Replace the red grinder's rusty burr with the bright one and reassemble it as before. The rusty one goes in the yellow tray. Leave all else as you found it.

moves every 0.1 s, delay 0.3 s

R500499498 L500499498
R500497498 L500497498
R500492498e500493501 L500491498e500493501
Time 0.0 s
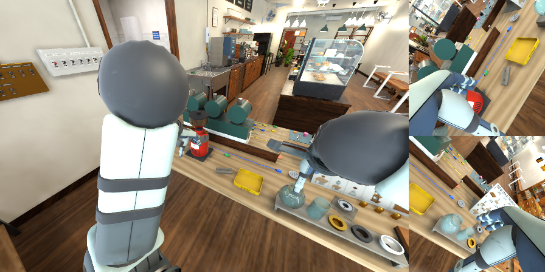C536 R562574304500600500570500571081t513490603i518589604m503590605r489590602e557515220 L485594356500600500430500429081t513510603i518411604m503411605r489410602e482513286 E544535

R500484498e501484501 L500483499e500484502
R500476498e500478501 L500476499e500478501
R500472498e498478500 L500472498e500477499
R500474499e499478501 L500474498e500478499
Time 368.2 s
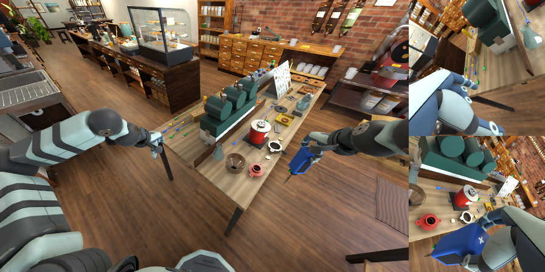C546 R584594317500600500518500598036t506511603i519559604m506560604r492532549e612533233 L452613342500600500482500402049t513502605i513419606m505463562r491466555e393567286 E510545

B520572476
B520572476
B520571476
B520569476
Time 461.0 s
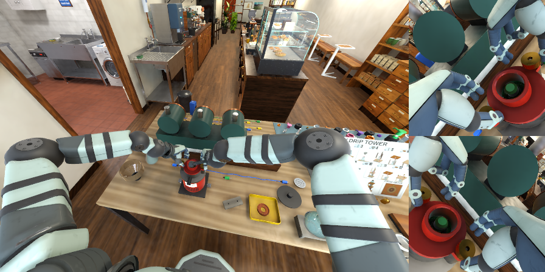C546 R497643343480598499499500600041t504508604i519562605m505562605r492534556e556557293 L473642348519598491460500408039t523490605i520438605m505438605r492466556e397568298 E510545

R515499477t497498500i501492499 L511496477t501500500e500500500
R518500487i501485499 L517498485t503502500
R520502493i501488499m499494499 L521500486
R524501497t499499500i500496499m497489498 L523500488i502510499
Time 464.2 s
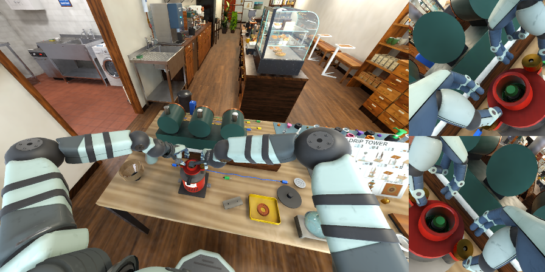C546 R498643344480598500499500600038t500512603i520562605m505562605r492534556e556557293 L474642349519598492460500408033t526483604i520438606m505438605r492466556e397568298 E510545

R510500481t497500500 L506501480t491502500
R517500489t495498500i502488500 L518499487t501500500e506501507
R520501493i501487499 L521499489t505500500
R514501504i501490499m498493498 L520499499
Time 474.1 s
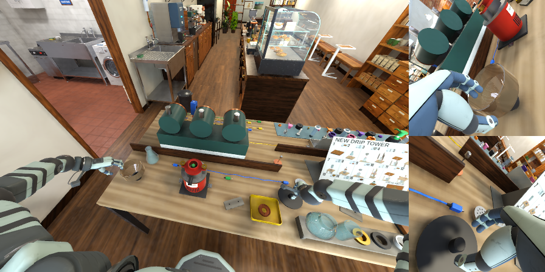C546 R615677318500600500568500573050t512508605i520571605m505570606r492534556e613572261 L386658344520597512417523450042t513488605i520434605m505433605r492466555e379580272 E510545

hold
hold
L503503499t500497500i500503500m500503500
L505507499t500495500i500505500m500505500
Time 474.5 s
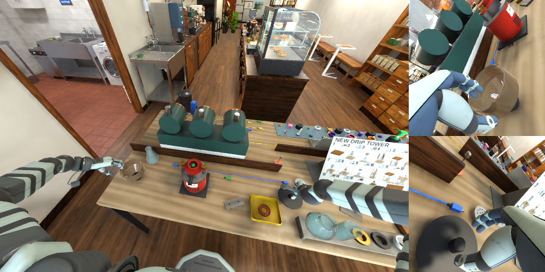C546 R615677318500600500568500573050t512508605i520571605m505570606r492534556e613572262 L386657344520597512417523450042t513488605i520434605m505433605r492466555e379580271 E510545

L506514499
L506519499t500495500i500505500m500505500
L504518498t500496500i500505500m500505500
L502512499t500496500i500505500m500505500
L501505499t500496500i500505500m500505500
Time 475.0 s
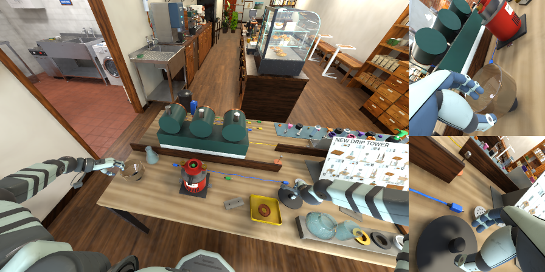C546 R615677318500600500568500573050t512508605i520571605m505570606r492534556e613572261 L388661344520597512417523450035t513484605i520438605m505437605r492466555e379581272 E510545

L501501498t500496500i500505500m500505500
Lt499495500i500505500m500505500
Lt499495500i500505500m500505500
Lt500495500i500505500m500505500
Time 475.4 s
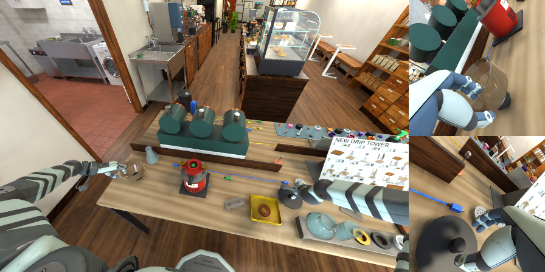C546 R615677318500600500568500573050t512508605i520571605m505570606r492534556e613572261 L389667344520597512417523450024t513480605i520443605m505443605r492466555e381585274 E510545

Lt500495500i500505500m500505500
Lt500495500i500505500m500505500
Lt500495500i500505500m500505500
Lt500495500i500506500m500505500
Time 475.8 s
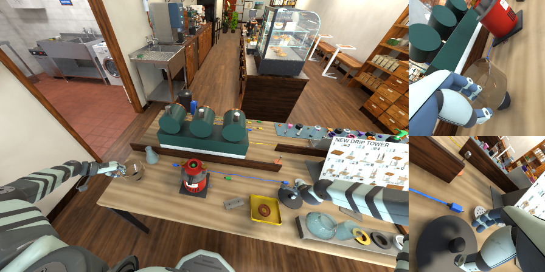C546 R615677318500600500568500573050t512508605i520571605m505570606r492534556e613572261 L388667344520597512417523450013t512474605i520449605m505449605r492466555e381585274 E510545

Lt500494500m500505500
Lt501489496i499505497m500504497r500500499
Lt503477490i497510495m499509494r500500498
Lt504469483i496514492m499513491
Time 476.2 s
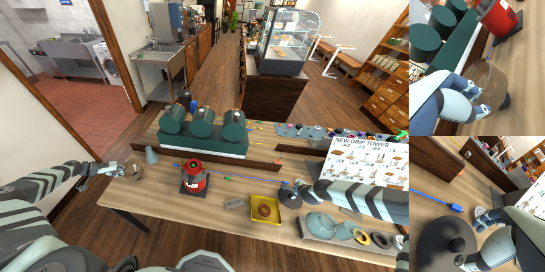C546 R615677318500600500568500573050t512508605i520571605m505570606r492534556e613572261 L388667344520597512417523450003t513470605i520455606m505455606r492466555e381585274 E510545

L501498499t504472484r500500498
L501494499t504472485i496516492m499515491r500500498
L501489499r500500498
L504480499r500500498
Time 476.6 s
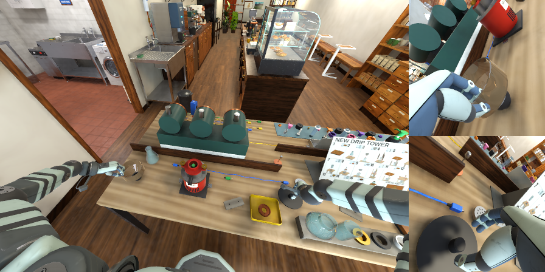C546 R615677318500600500568500573050t512508605i520571605m505570606r492534556e613572261 L388667344520597512417523450000t513467604i520455605m504455605r492466554e381585274 E510545

L508472498
L520465497500499500500r500500498
L533461495
L541459493500499500500r500499498
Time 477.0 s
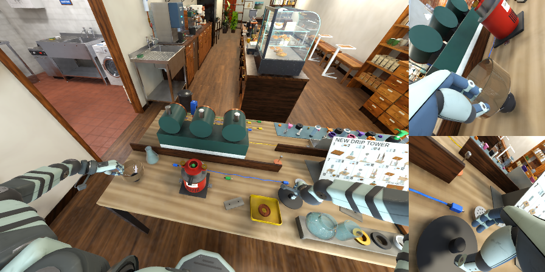C546 R615677318500600500568500573050t512508605i520571605m505570606r492534556e613572261 L389663344520597512417523450000t513467604i520456605m506455605r492466551e380582272 E510545

L542458493500498499500
L542458494
L542459494500498500500i496515493m497516491r500499499
L541460494
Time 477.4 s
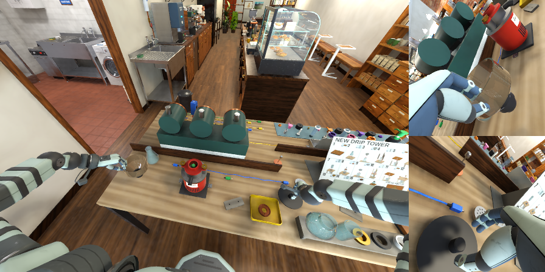C546 R615677318500600500568500573050t512508605i520571605m505570606r492534556e613572261 L400649342519597512417523448000t513467604i520456605m507455605r492466549e376579263 E510545

L541460494500498499500
L541460494
L542461494500498499500
L543461494
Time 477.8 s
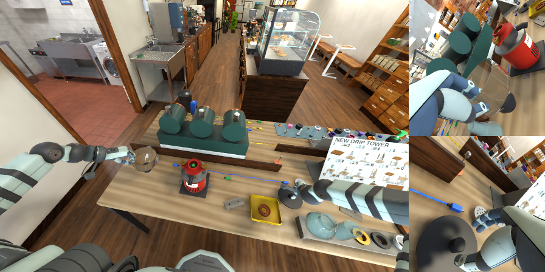C546 R615677318500600500568500573050t512508605i520571605m505570606r492534556e613572262 L417632340519597513419523446000t513467604i519456605m506455606r492465548e374581256 E510545

L544466493500498500500
L549478493500498500500
L554491492500498500500
L556499491500497499500e510483527
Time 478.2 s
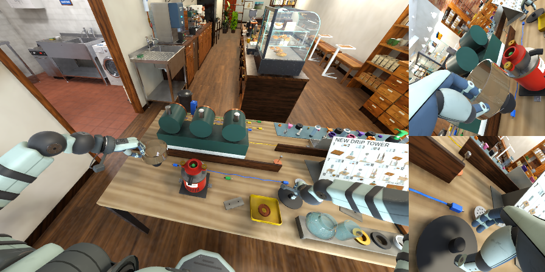C546 R615677318500600500568500573050t512508605i520571605m505570606r492534556e613572262 L434616338519597513421523444000t513467604i519456605m506456606r492464548e374579259 E510545

L555501491501497499500e514482530
L551503492500498499500e518480533
L543501494501498500500e517481530
L530501495
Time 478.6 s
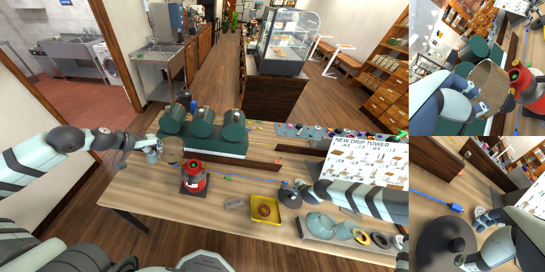C546 R615677318500600500568500573050t512508605i520571605m505570606r492534556e613572262 L455611335518597514422523441000t513467604i519456605m506456606r492464548e377571267 E510545

L518500496m498516489r500499499
L507499497
L501499498
hold
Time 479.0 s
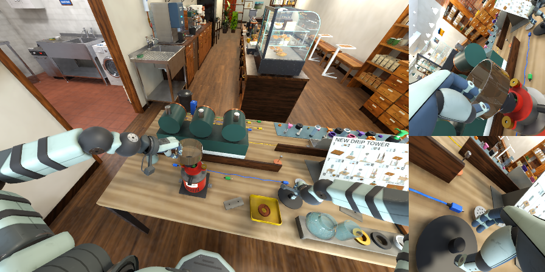C546 R614677318500600500568500573050t512508605i520571605m505570606r492534556e612572261 L473612332518597514424523439000t513467604i519456605m506456606r492464548e384563279 E510545

hold
hold
hold
hold
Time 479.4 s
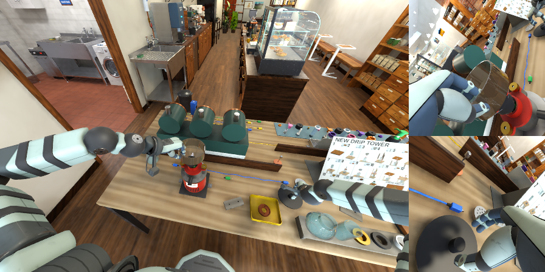C546 R615677318500600500568500573050t512508605i520571605m505570606r492534556e613572261 L475612332518597515424523439000t513467604i519455605m505456605r492464547e385562281 E510545

L499499499
hold
L499500499
hold
L499499499
hold
Lr500503501
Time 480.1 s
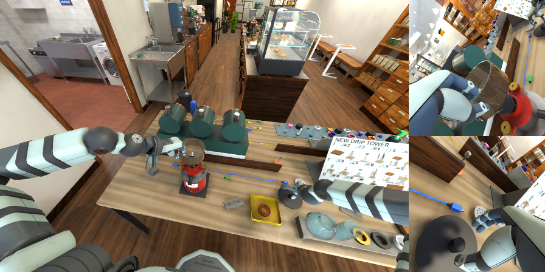C546 R615677318500600500568500573050t512508605i520571605m505570606r492534556e613572261 L475612332518597515424523439000t513467604i519455605m505456605r492464547e385563280 E510545

hold
Lr500503501
Lr500503502
hold
Lr500501501
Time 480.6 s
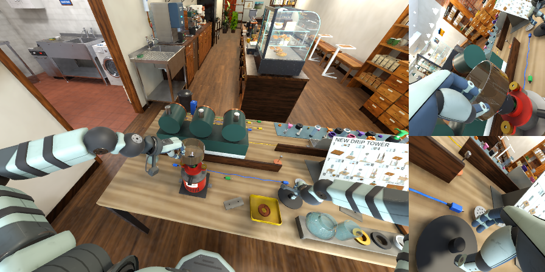C546 R615677318500600500568500573050t512508605i520571605m505570606r492534556e613572261 L475612332518597515424523439000t513467604i519455605m505456605r492467548e385563280 E510545

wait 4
L500500498501500498500
L500502498502500497500
L499506497504500496500
L499508497505500495500
L499507497504500495500
L499504498503500496500
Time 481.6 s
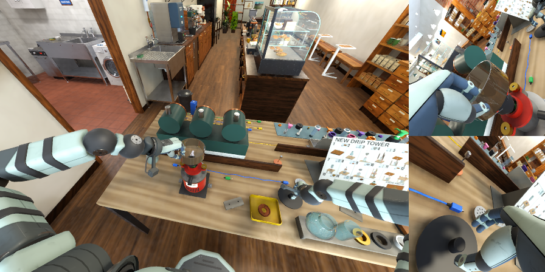C546 R615677318500600500568500573050t512508605i520571605m505570606r492534556e613572261 L475613332520597516425525439000t513467604i519455605m505456605r492468549e384564279 E510545

L500503498
L500504498501500499500
L500503499
L499502499
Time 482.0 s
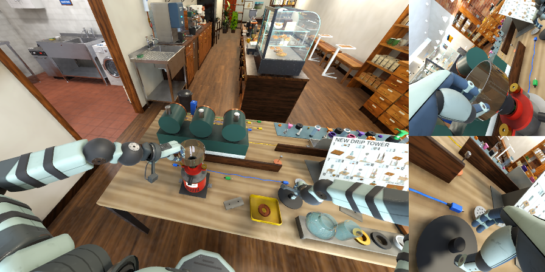C546 R615677318500600500568500573050t512508605i520571605m505570606r492534556e613572261 L475616331526594521426533441000t513467604i519455605m505456605r492468549e382568276 E510545

L499501498
L500501497
hold
L501501499
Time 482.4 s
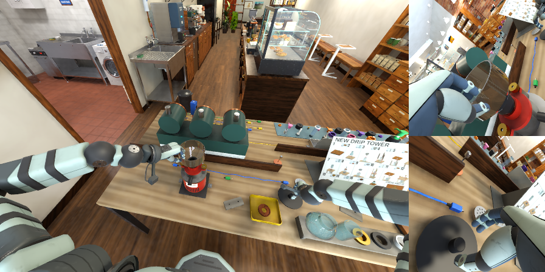C546 R615677318500600500568500573050t512508605i520571605m505570606r492534556e613572261 L475617331526594521427534441000t513467604i519455605m505456605r492468549e381569276 E510545

L500503500
L500504500
L499504499
L500504498
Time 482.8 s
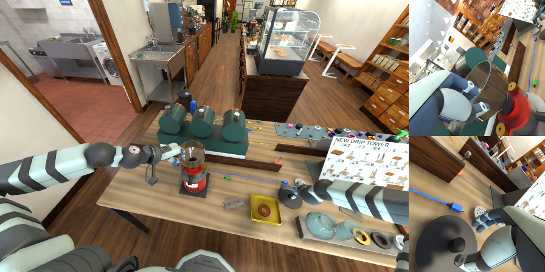C546 R615677318500600500568500573050t512508605i520571605m505570606r492534556e613572261 L475618331526594521427534441000t513467604i519455605m505456605r492468549e381569276 E510545

hold
hold
hold
hold
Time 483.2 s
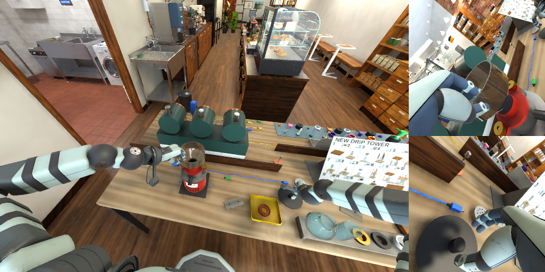C546 R615677318500600500568500573050t512508605i520571605m505570606r492534556e613572261 L475620331526594521427534441000t513467604i519455605m505456605r492468549e382570276 E510545

hold
R499503499t500504500i500497500m500496500 Lt502485494i499508497m500508495
R498507498t500507500i500493500m500493500 Lt499500500i500501500m500501500
R498514498500499500500t500510500i500490500m500490500 Lt500501500i500499500m499500500
R499518499t500511500i500489500m500489500 Lm499499500
R499517499t500511500i500489500m500489500 Lt500500499i499499499
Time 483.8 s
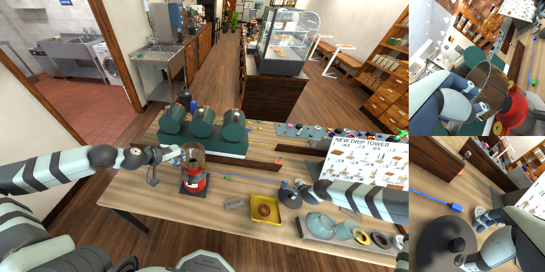C546 R614678318500600500568500573049t513508605i520570605m505570606r492534556e613572262 L475620331526594521427534441000t513467604i519455606m505456605r492468549e382570277 E510545

R499511499t500510500i500489500m500489500 L499498499m500499499
Rt500511500i500494500m500494500 L499494499t500505500i499495500m500495500
Rt500499500i500496500m500499499 L499488499t500509500i500490499m500490499r500499503
Rt501509497i499496498m500494497r500500499 L500483499i501492500m500492500r500499504
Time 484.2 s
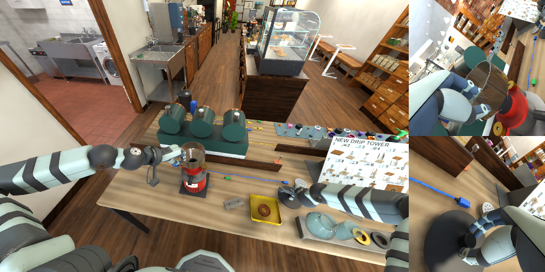C546 R614684318500600500568500574024t513520605i520558606m505557606r492534556e611577264 L475620331526594522427534441003t513469604i519453606m505454606r492468549e382570276 E510545

R500501499t502518493i498491497m499489495r500500497 L500480499t500504500i501496500r500498505
Rt502523492i498490496m499488495 L497477500
Rt501518494i499493497m500490496 L492477501499499500500i501500500r500499502
Rt502519493i499492497m500489495r500500498 L484481504497494502500
